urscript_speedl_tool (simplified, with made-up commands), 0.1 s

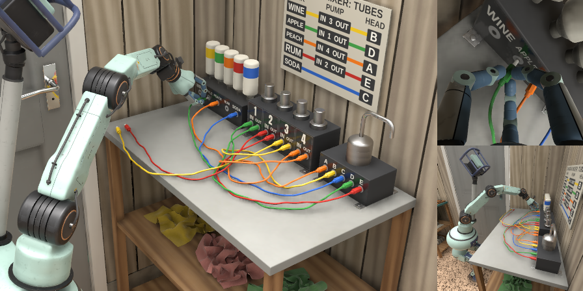R -50 919 2039, 56 71 43, 75 -23 -62, 11, tips 0 -15 146, 9 5 144, -13 8 146. Base. Camera 975, 1 48 88, 100 -1 0

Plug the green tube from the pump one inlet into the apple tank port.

speedl(in_tool([0.012, 0.007, 0.017, 0.37, 0.15, 0.39]), a=5)
rq_move(255)
set_thumb([0.000, 0.000, 0.000])
set_index([0.000, 0.000, 0.000])
set_middle([0.000, 0.000, 0.000])
set_base([0.000, 0.000, 0.00])
